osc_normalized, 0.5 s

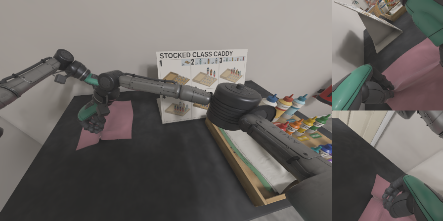R 478 195 39, 1 0 -100, -7 100 0, 0, tips 15 44 122, 22 56 125, 4 55 124, -13 52 122, -28 54 109. L 657 194 43, 1 -1 -100, -6 100 -1, 0, tips 15 -39 126, 23 -52 126, 4 -51 126, -12 -47 122, -28 -49 109. Base. Head -9 31. Camera 183 -14 400, 71 -13 -69, -15 -99 3

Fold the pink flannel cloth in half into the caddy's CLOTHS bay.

[0.006, 0.041, -0.115, 0.000, 0.000, 0.000, 1.00, 0.000, 0.000, 0.000, 0.000, 0.000, 0.000, 0.000, 0.000, 0.000, 0.000, 0.000, 0.000, 0.000, 0.000, 0.000, 0.005, 0.003, -0.037, 0.000, 0.000, 0.000, 1.00, 0.000, 0.000, 0.000, 0.000, 0.000, 0.000, 0.000, 0.000, 0.000, 0.000, 0.000, 0.000, 0.000, 0.000, 0.000, 0.000, 0.000, 0.000, 0.000, 0.000]
